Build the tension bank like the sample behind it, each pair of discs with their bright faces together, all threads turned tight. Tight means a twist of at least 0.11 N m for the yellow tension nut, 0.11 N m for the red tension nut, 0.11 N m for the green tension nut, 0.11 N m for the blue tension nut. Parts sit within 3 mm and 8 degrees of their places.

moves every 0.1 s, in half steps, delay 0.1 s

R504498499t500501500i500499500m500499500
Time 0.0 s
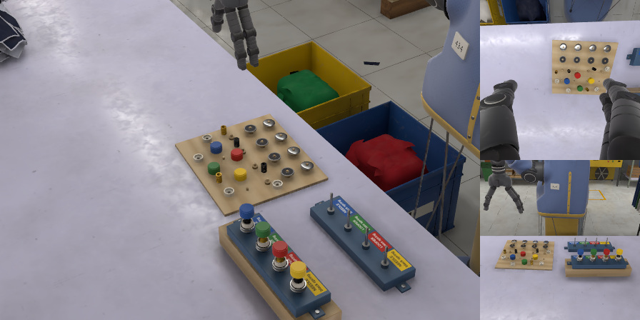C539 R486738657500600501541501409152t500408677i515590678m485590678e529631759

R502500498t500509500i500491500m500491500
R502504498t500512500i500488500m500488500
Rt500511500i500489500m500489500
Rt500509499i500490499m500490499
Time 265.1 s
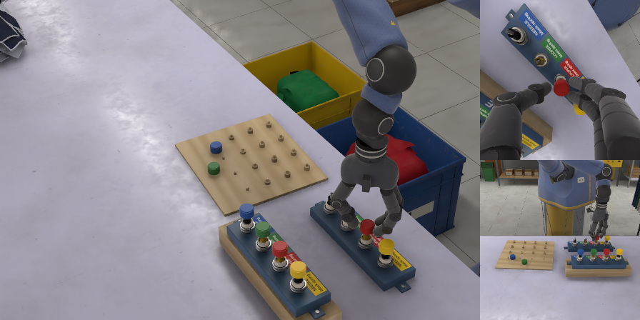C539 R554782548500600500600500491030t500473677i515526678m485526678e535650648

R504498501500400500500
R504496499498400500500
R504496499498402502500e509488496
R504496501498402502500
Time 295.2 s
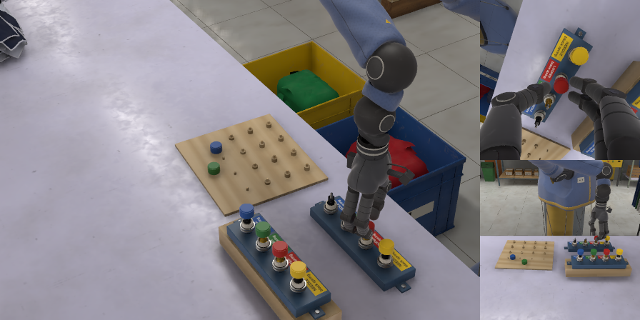C539 R554774549500600500442500418032t500472676i515527678m485527678e530659652

R471382511500496500500t500499500i500501500m500501500
R433408521500488500500
R398450531500478500500e506484544
R377484543502468500500e520464541
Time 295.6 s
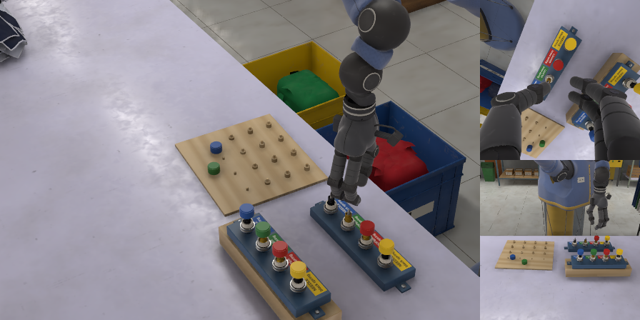C539 R541759553501600499450500414034t500471676i515528678m485527678e533651662

R371494552502458502500e523460537
R376494561500450502500e510484543
R380496572500444502500
R382500583499438504500
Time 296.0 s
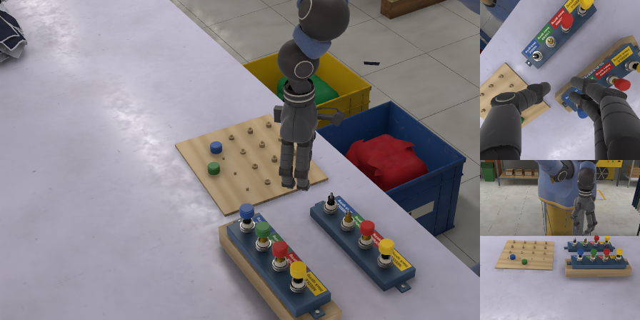C539 R514758565501600500482500402034t500471676i515528678m485528678e536647672

R388502590499432504500
R399500596500430502500
R408500602502430502500
R417498610501430504500
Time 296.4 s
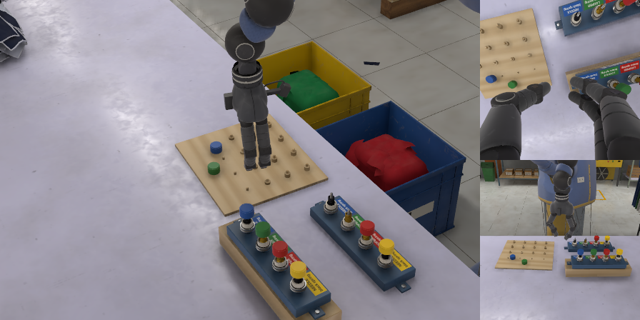C539 R489758587501600499536499407034t500471676i515528678m485528678e536648685

R424500617501430504500
R432502625501430504500
R438506626502432502500e519494557
R454540609502432502500e508506542
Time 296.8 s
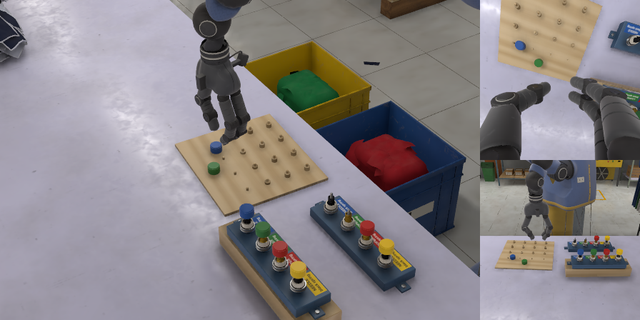C539 R475759612501600499576499435034t500471676i515528678m485527678e540648699

R468582581502430502500e493524527
R484608550502432502500e478538508
R493606523502438502500e475536493
R500584508500456502500e478532489
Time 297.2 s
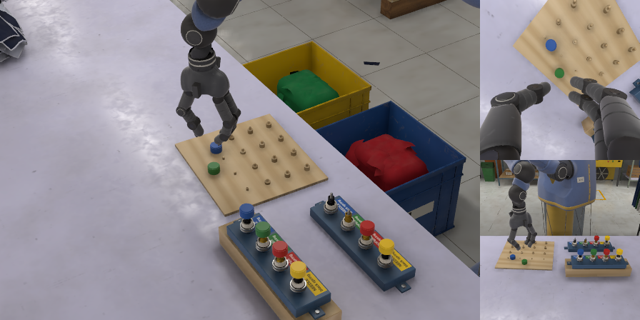C539 R471778621501600500596499473034t500471676i515528678m485527678e537653702

R504560503500476502500e479532492
R506536501e484528497
R506522501
R504510501
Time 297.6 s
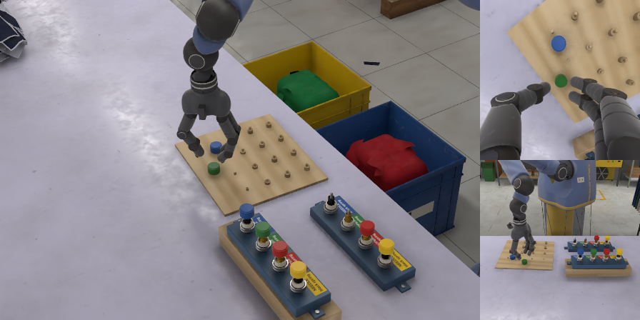C539 R471788622500600500599500483034t500471676i515528678m485527678e535657702

hold
hold
hold
hold
R502514500
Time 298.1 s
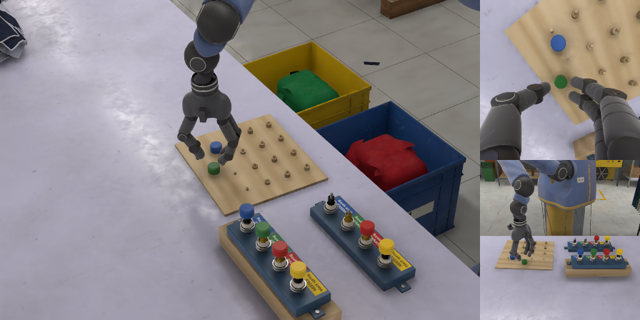C539 R471789621500600500598500483034t500471676i515528678m485528678e535657702

R502530500
R502536500
R502530500
R506522501
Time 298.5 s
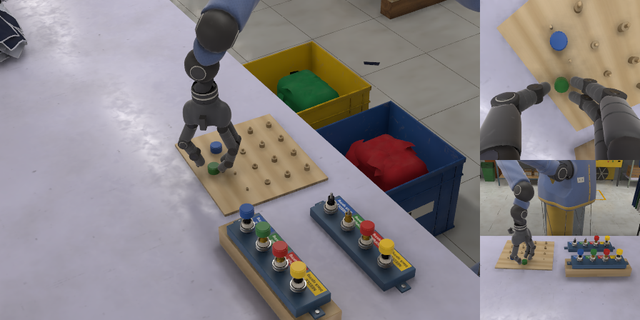C539 R471796621500600500598500483034t500471676i515528678m485527678e532662701

R506514501
hold
hold
hold
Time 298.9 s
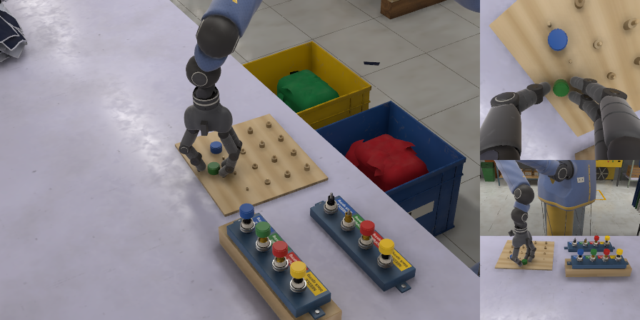C539 R471798621500600500598500483034t500471676i515528678m485528678e532663701

Rt500504500i500495500m500495500
hold
Rt500504500i500495500m500495500
Rt500504500i500495500m500495500
Rt500504500i500495500m500495500
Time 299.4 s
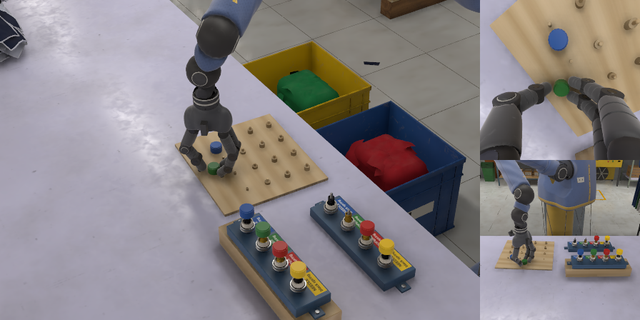C539 R471798621500600500598500483026t500474676i515523678m485523678e532663701

Rt500504500i500495500m500495500
Rt500500501i500494500m500495500
Rt500502499i500498499m500498499
Rt500507498i500496498m500495498
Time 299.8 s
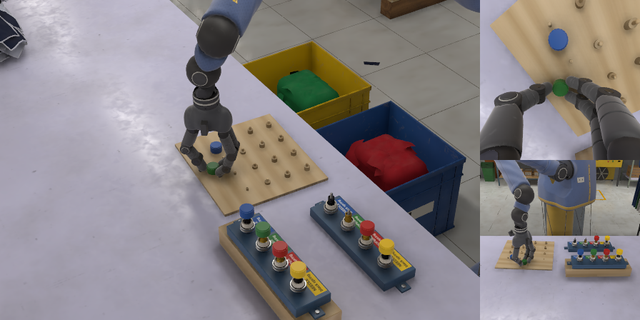C539 R471798621500600500598500483022t500475677i515519679m485519679e532663701

Rt500512496i500493497m500493497
Rt500513496i500492497m500492497
Rt500513496i500492497
Rt500512496i500491497m500492497
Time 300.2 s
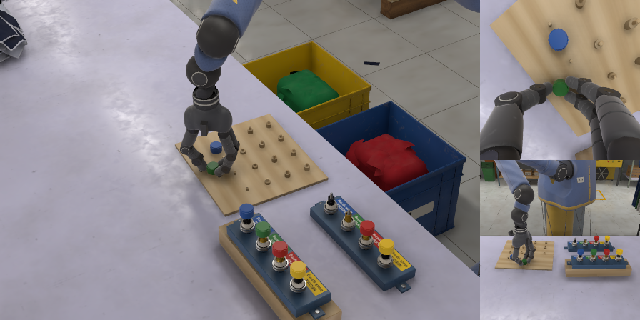C539 R471798621500600500598500483019t500477676i515518678m485518678e532663701

hold
hold
R504494503
R504484503500498500500
R502466500500494500500
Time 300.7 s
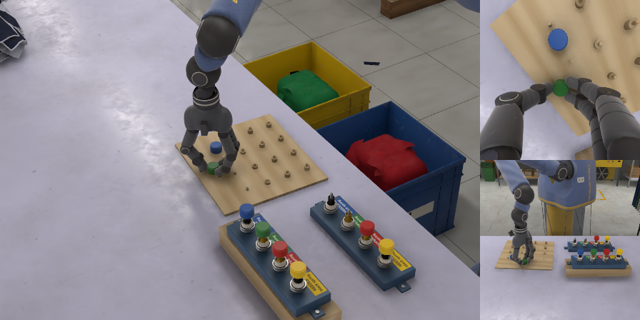C539 R471798621500600500599500483019t500477676i515518678m485518678e532662702

R502444500500488500500
R504414499500474500500
R505388497500460500500
R507368487498446500500
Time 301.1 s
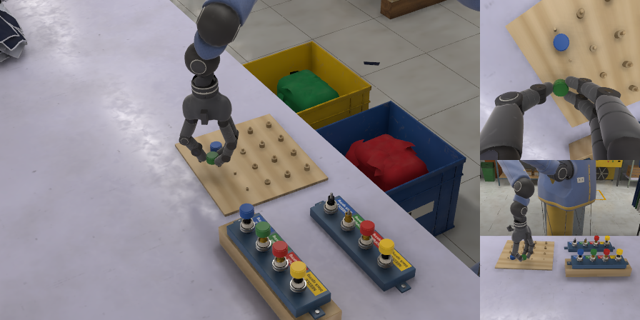C539 R471784621500600500600500497019t500477676i515518678m485518678e538651701

R511368476498438500500
R521394447500424500500e542420433
R534426419500412500500e532432410
R548462393500400500500e524448401
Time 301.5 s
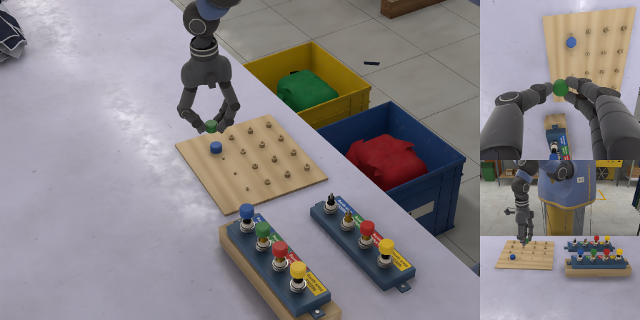C539 R474761613500600500589500545019t500477676i515518678m485518678e548633689

R559484385498394500500e521460402
R573494388498388500500
R584494394496384501500
R596494405496382501500
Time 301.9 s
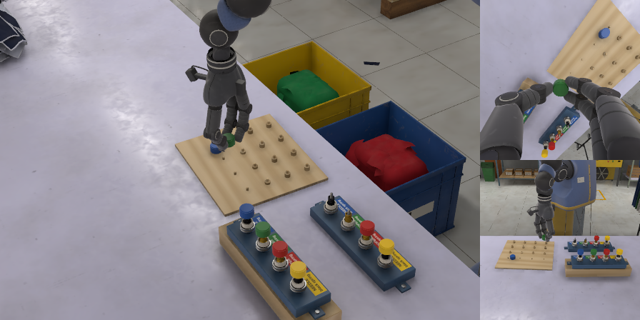C539 R490758586500600501521499598019t500477676i515518678m485518678e555623669

R606494415496384499500e535466438
R614494427496388499500e507492475
R618496440496390499500e473526513
R623498453496392499500e448550535
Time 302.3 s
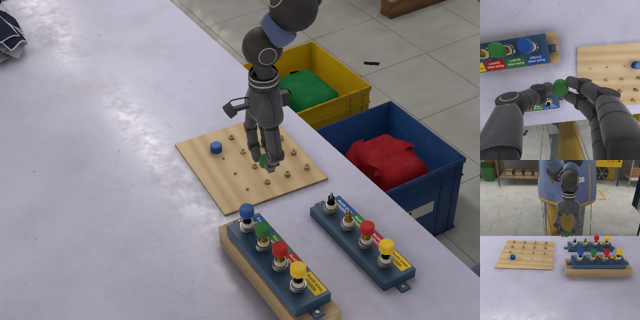C539 R510758571499600501451499587019t500477676i515518678m485518678e559619662

R628498462498394498500e436562534
R632504471498398498500e438562522
R628516480500404500500e454548505
R596542488500422500500e457548490
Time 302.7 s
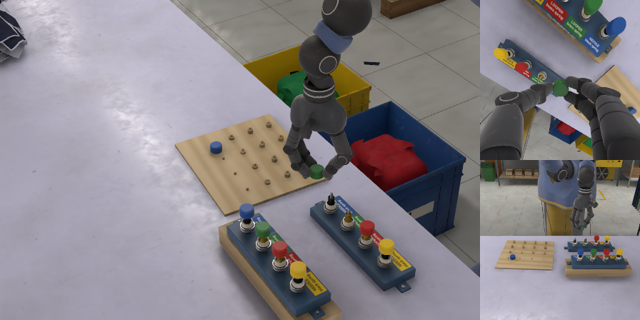C539 R539760563499600500402499521019t500477676i515518678m485518678e549629667

R556566495500440498500e462546478
R523568498499466496500
R508552502498486498500
R503532505
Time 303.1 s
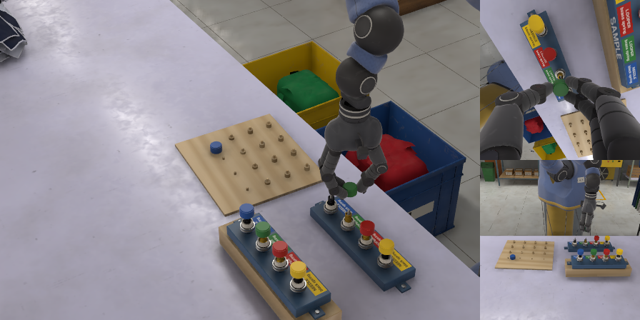C539 R546772562500600500400500492019t500477676i515518678m485518678e544636662

R504520503
R504512501
R502510500
R502508500
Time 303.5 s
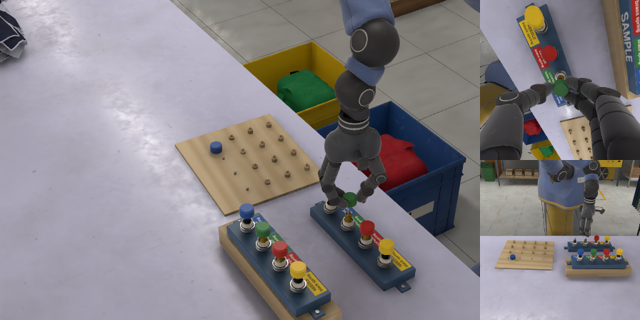C539 R547777563500600500400500492019t500477676i515518678m485518678e543638661

R502506500
R504502501
R504500503
hold
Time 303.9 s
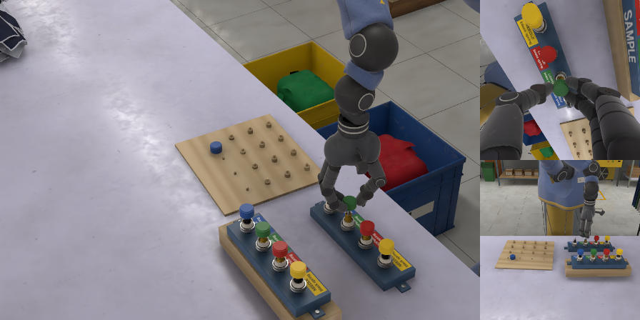C539 R547779563500600500400500492019t500477676i515518678m485518678e542638661

hold
hold
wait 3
R502502500
R502506500
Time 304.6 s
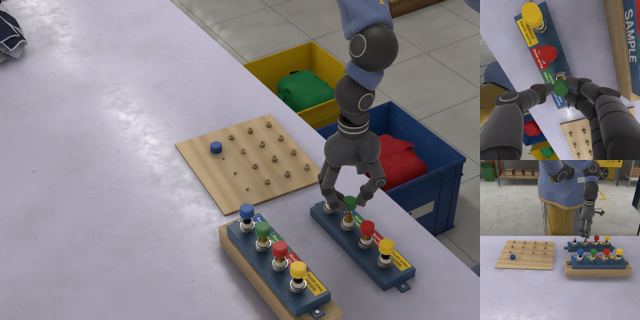C539 R547779563500600500400500492019t500477676i515518678m485518678e542639661

R502510500
R502510500
R504510501500494500500
R504508503500488500500
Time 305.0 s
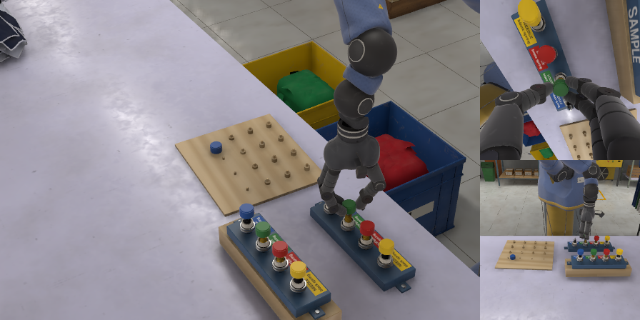C539 R546782563500600500401500489019t500477676i515518678m485518678e541640660

R502506502500486500500
R502502502500486502500
hold
R502500502500496500500
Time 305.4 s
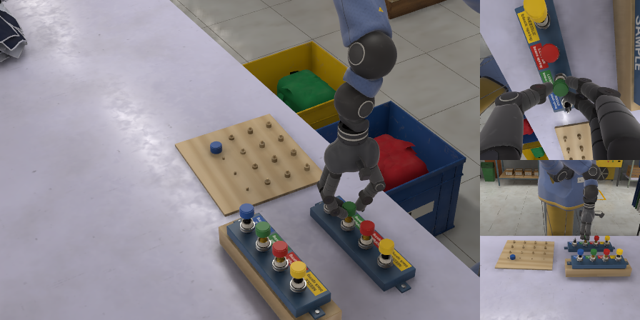C539 R546783563500600500402500481019t500477676i515518678m485518677e542639659

hold
hold
R504500501500534500500
R504498501500568500500
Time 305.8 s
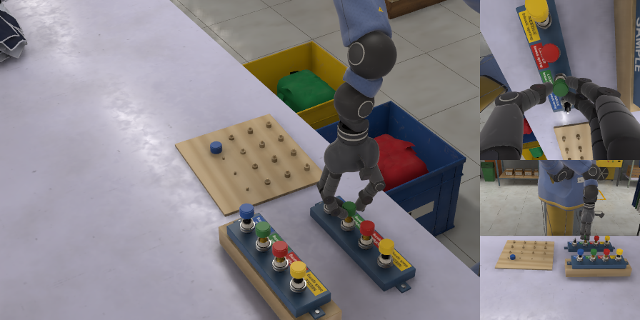C539 R546783563500600500401500489019t500477676i515518678m485518677e541640659

R504498501500588500500
R504500501502596500500e476530506
R502498500502600500500
R502498500500600500500
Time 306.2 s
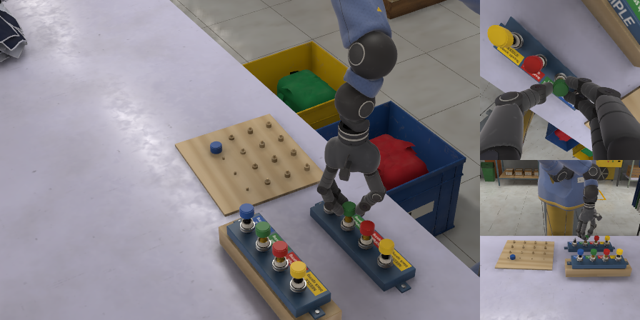C539 R547783562500600500415500553019t500477676i515518678m485518677e538644661

R502498500500600500500
R502498500500600500500
R502500500502600498500
R502500500500600498500e481532502
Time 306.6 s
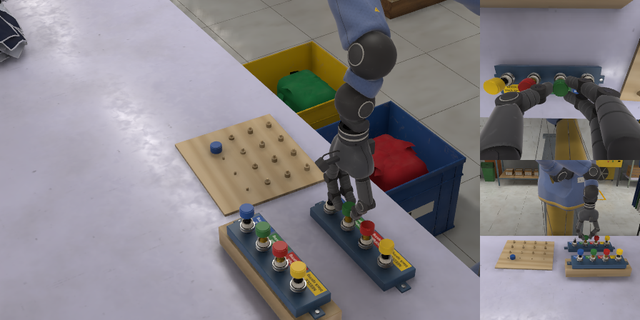C539 R547783562500600500472500596018t500477676i515518678m485518677e535648662

R502498500500600500500
R502498500502598500500
R502500500502598500500
R502498500502600500500e478538508
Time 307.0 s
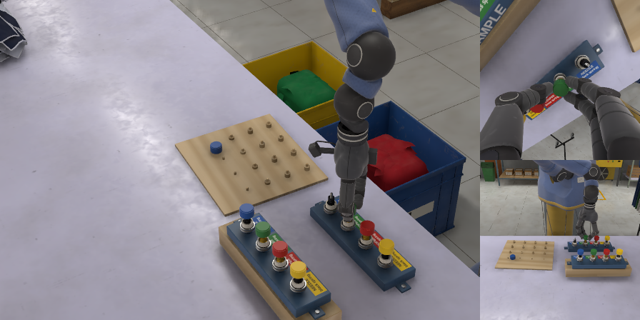C539 R546783562500600500550500587018t500477676i515518678m485518677e533652662

R502498500500600500500e473548511
R500500502500598500500
R502498502500598500500
R502498502502598500500
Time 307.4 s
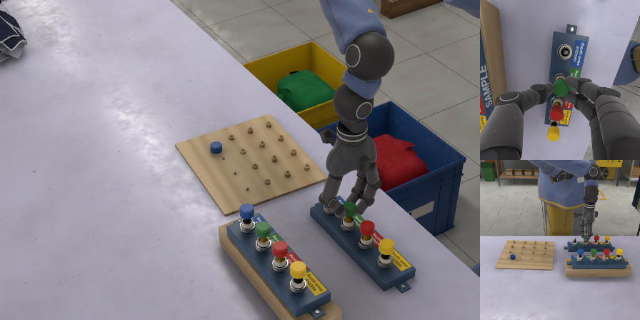C539 R546783562500600500595500532018t500477676i515518678m485518677e529658664

R502498502502600500500e487524504
R502498502500600500500
R502500502500598500500
R502498502500598500500
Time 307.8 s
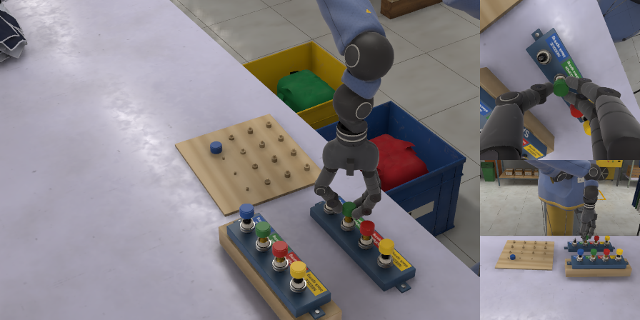C539 R546783562500600500595500470018t500478676i515519678m485518677e527662665

R502498502502600500500e489522502
R502498502500600500500
R502498502500600500500
R502498502500598500500
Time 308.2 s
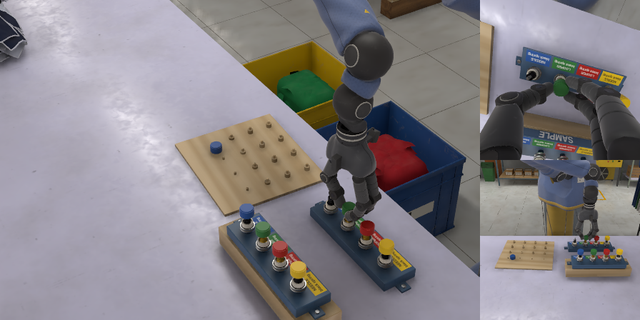C539 R546783563500600500552500414018t500478676i515519678m485518677e526665666

R504498503502598500500e492518500
R504498501500600500500
R502498500500600500500
R502498502500600500500m500494499
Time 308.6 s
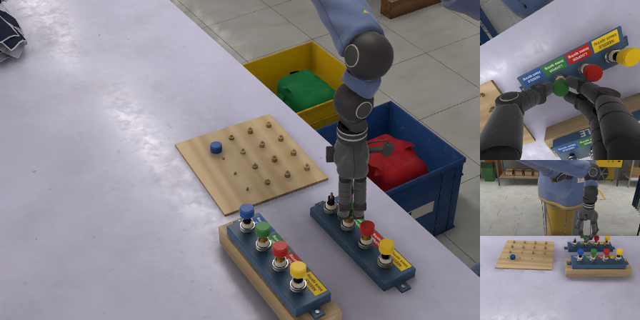C539 R546783563500600500482500402018t500477676i515518678m485517677e525668667

R504498501502588500500t500506498i500495498m500497499
R502498500500566500500t500501500i500499500m500499500e505490497
R502500500500540500500t500498500i500501500m500501500
R502498502500518500500t500498500i500503500m500503500
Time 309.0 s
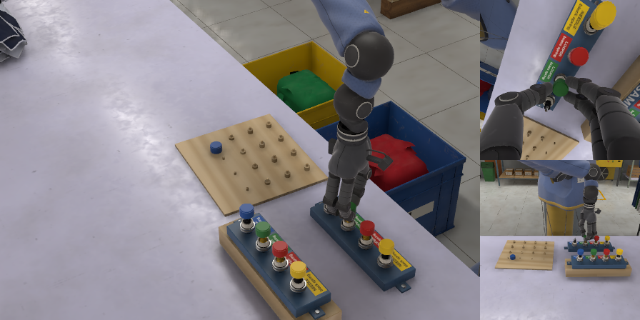C539 R546783563500600500436500423021t500475677i515520678m485518678e525666666

Rt500497500i500504500m500504500
Rt500497500i500504500m500504500
hold
Rt500500499i500503500m500504500
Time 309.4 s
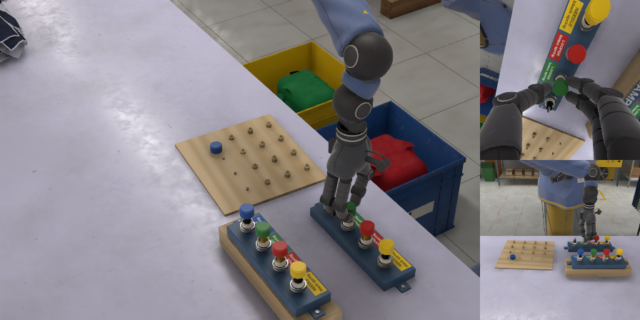C539 R546783563500600500436500423028t500473677i515523678m485522678e525666666

R506494501500484500500t500501500m500504500
R506492501500454500500t500500501i500502500
R504492501498426500500t500500501e512474500
R502494502498410500500
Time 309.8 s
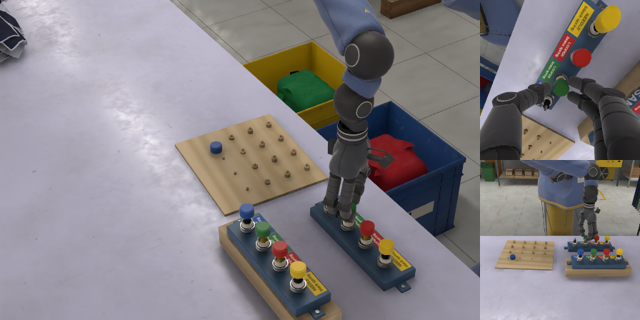C539 R546782563500600500469500405031t500473677i515526678m485526678e527663666

R502494502500402502500
R502496502500400502500
R500498500500402500500
R500496500500402500500
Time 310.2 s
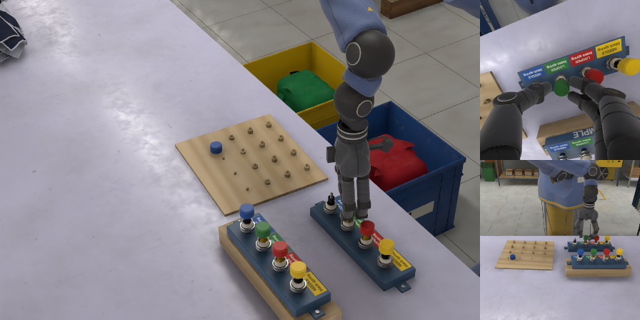C539 R546782563500600500531500405031t500473677i515526678m485526678e529658665

R500496500498402500500e504494499
R502496498498400500500
R502498500500400502500
R502496500500400502500
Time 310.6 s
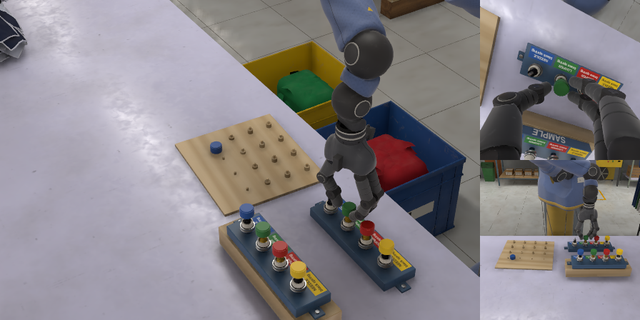C539 R545782563500600500586500449031t500473677i515526678m485526678e531654664

R504496499498402500500e505492497
R502496498498402500500
R502498498498402500500
R504496499500400502500
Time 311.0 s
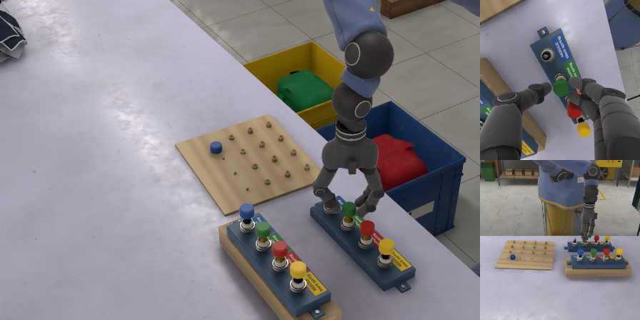C539 R545782562501600500596499527031t500473677i515526678m485526678e533651663

R504496501500400502500e508488491
R504496499498402502500
R502498500498402500500
R504496501500402500500
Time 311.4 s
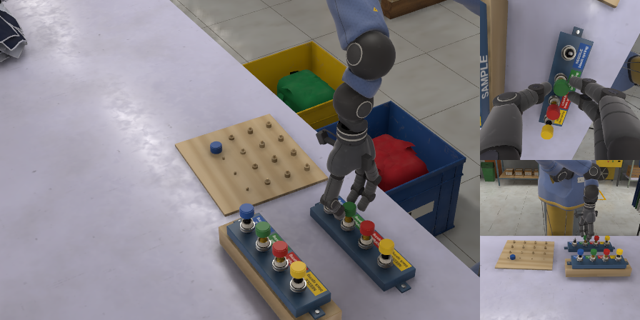C539 R546782562500600500562500578031t500473677i515526678m485526678e536647661

R506496499500402500500
R506496501498400502500
R506496501498400500500
R504496503498402500500
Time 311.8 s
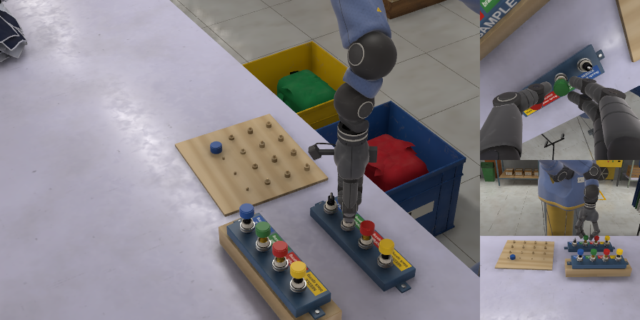C539 R546782562500600500495500600031t500473677i515526678m485526678e540642659

R504496501500402500500
R504498501498400502500e512486490
R504496501498400502500
R504496503498402500500
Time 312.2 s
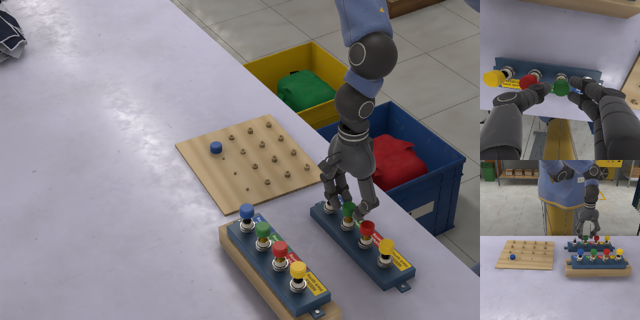C539 R547782562500600500430500572031t500473677i515526678m485526678e543637657

R503496505500402500500
R503498505500400500500
R504496503500402502500t500504500i500497500m500498501e512486490
R504496503498420500500t500506500i500495500m500496501e491512504
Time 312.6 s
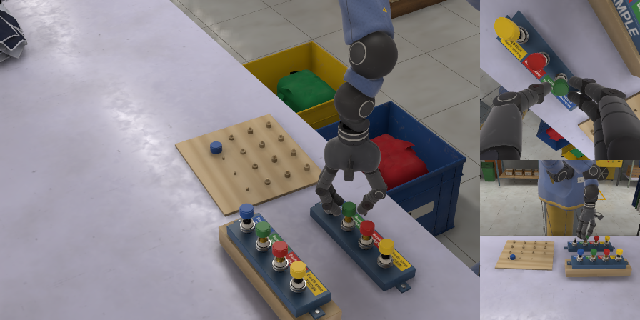C539 R547782562500600500400500508030t500474677i515526678m485526678e547632655

R504496503498444500500t500506500i500495500m500495500e477526512
R501498504500470500500t500506500i500495500m500494500
R502498500500488500500t500501500i500495500m500494500
Rt500501499i500499500m500494500
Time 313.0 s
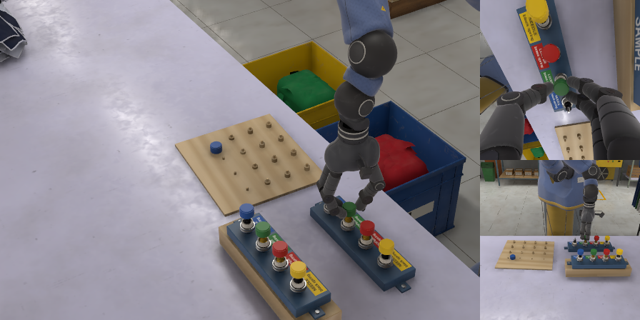C539 R547782563500600500402500481021t500477678i515521679m485520679e545634657

Rt500505498i500498499m500498499
R504498501500504500500t500510497i500495498m500495498
R504498501500528500500t500514495i500492497m500493496
R502498500500558500500t500511496i500493497m500493497
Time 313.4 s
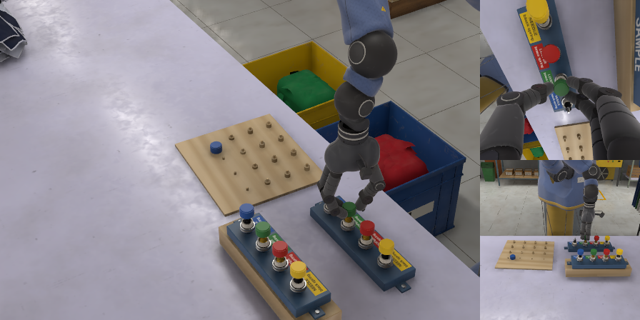C539 R547782562500600500401500488019t500479677i515520678m485520679e545635657

R502496500500582500500t500511496
R502496500502594500500t500512496i500492497m500492497e476530508
R500496498502600500500t500513495i500491497m500491497
R500496498502600500500
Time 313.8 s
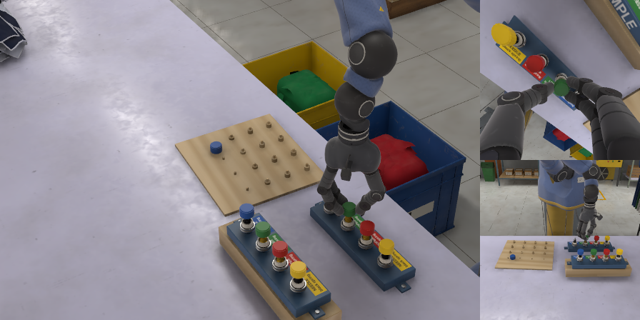C539 R547782562501600500419500558018t500479677i515520678m485519678e541640659

R500496500500600502500
R500496500500598502500t500513495
R500496500502598500500
R500496500502600500500
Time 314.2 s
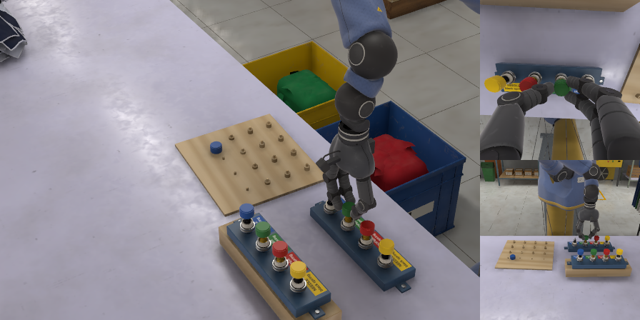C539 R546782562500600500477500597018t500479677i515520678m485519678e538644660

R500496502500600500500e480530508
R500496502500598500500
R499496504500598500500
R500496502502600500500
